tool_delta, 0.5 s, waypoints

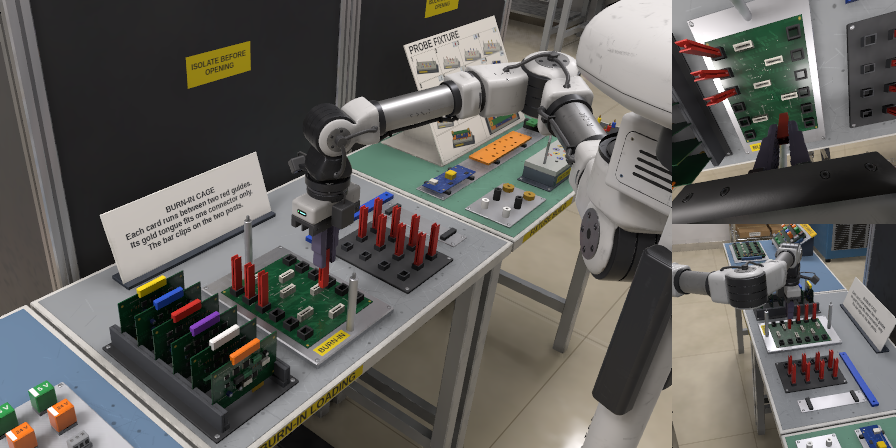R 11 630 925, 0 100 0, 66 0 75, 14. Base. Camera 737, 2 52 85, 100 -5 0

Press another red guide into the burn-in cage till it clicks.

R525417510499501499486 B501500500
